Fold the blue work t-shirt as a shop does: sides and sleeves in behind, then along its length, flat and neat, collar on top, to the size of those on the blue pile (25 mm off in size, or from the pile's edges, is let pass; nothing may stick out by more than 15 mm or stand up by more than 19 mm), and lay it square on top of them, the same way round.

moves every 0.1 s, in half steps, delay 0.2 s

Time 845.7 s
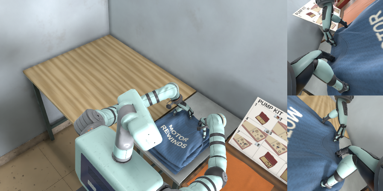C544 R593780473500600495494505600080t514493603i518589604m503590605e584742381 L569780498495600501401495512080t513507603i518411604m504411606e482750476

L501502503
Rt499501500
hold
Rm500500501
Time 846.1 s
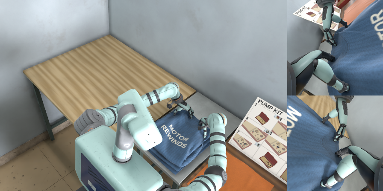C544 R594780473500600495494505600080t513493603i518589604m503589605e584741381 L569780499495600501401495511080t514507603i518411604m504410606e483749476

Lm499500500
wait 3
R500496500 L500496500
R500490500 L500490500m498500500
R501480498 L500480500
R499470497 L499470497m500500499
R497462496t500498501 L497460496t499501501m501500500
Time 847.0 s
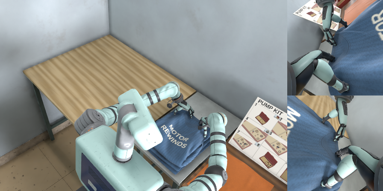C544 R594779474500600495494505600080t513493603i518589604m503590606e584741381 L569779500495600500401495511080t513506603i518411604m502410605e483749476

R498458495t500496501 L497456496500498500500t500503501
R498458495499506502500 L496456498498492504500
R500460496496512503500 L496458500497488505500t500503500
R502460492494516504500 L490458502495482506500
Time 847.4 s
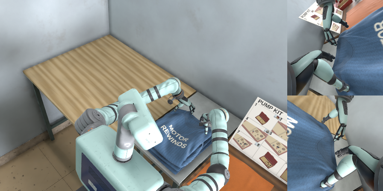C544 R594770473500600495496505600080t513490603i518589604m503590606e586738381 L569770500494600500401494508080t513509604i518411604m503410605e483745479

R502460487493520505500 L484458505494478508500
R503460481492522507500 L477458506494476508500
R503462475492524507500 L471460508491476509500
R503462472492524507500 L468460511491474509500
